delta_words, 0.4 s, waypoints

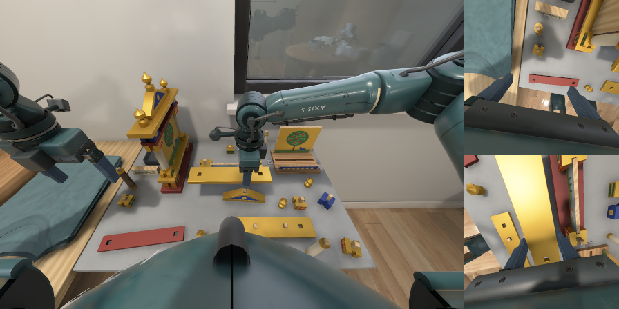R 40 372 284, 0 100 0, -1 0 100, 55. L -330 287 208, 0 100 0, 100 0 0, 110. Base. Head 0 46. Camera 492, 0 72 70, 100 0 0

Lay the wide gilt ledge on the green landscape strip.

R right 3 up 1 away 47 tipaway 0 close 9 L right 0 B500500500
